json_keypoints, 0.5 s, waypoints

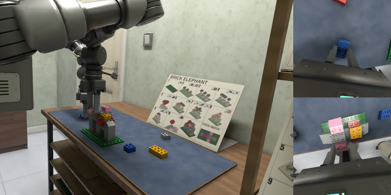R 366 -15 911, 1 1 -100, 7 -100 -1, 41. L 429 221 814, 1 0 -100, -41 -91 0, 31. Base. Camera 44 -755 1127, 61 77 -19, 79 -61 8
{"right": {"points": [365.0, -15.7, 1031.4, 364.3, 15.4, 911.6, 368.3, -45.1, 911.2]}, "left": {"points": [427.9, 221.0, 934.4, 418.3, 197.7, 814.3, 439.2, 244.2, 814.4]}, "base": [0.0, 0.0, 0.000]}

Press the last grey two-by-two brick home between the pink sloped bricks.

{"right": {"points": [397.4, -35.8, 1061.3, 397.1, -0.1, 941.6, 399.3, -69.7, 941.0]}, "left": {"points": [424.9, 178.3, 1024.7, 422.3, 168.5, 904.7, 427.6, 187.8, 904.7]}, "base": [-0.2, 0.0, 0.000]}
